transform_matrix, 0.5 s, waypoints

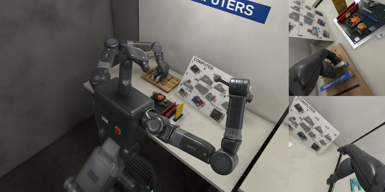R 341 -443 334, 0 0 -100, 100 0 0, 96, tips 15 -12 123, 21 106 124, 4 106 125, -13 107 122, -28 104 102. L 525 162 71, -1 24 -97, -3 97 24, 7, tips 16 -37 124, 25 -59 126, 6 -59 125, -10 -41 56, -22 -42 51. Base. Camera -500 -641 1110, 53 49 -69, 69 -73 1
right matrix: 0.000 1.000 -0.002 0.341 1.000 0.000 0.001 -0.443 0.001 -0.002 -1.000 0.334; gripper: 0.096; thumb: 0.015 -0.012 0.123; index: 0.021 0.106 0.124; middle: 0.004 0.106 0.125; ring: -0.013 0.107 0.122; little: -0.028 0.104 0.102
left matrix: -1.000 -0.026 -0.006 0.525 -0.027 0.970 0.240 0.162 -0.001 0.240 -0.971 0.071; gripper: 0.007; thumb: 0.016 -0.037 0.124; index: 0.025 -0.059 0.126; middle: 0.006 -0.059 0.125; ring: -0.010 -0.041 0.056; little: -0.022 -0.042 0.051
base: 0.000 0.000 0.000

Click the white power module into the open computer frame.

right matrix: 0.000 1.000 -0.003 0.341 1.000 0.000 0.001 -0.444 0.001 -0.003 -1.000 0.334
left matrix: -1.000 0.015 0.008 0.516 0.017 0.972 0.235 0.154 -0.005 0.235 -0.972 0.077; gripper: 0.000; thumb: 0.023 -0.082 0.094; index: 0.018 -0.033 0.112; middle: 0.004 -0.036 0.111; ring: -0.010 -0.043 0.056; little: -0.021 -0.042 0.051
